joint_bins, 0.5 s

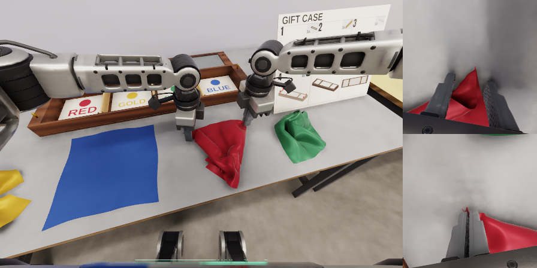R joints 97 34 -111 93 95 -72 -47, 469 -149 30, 0 0 -100, -97 -26 0, 2. L joints 84 20 -97 92 84 -81 -22, 436 38 14, 0 0 -100, 100 -9 0, 39. Torso joints 329. Base. Head 0 52. Camera 115 0 415, 61 0 -79, 0 -100 0

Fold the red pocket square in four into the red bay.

128 128 128 128 128 128 128 3 131 128 124 128 130 132 128 77 127 128 128 128 128 128
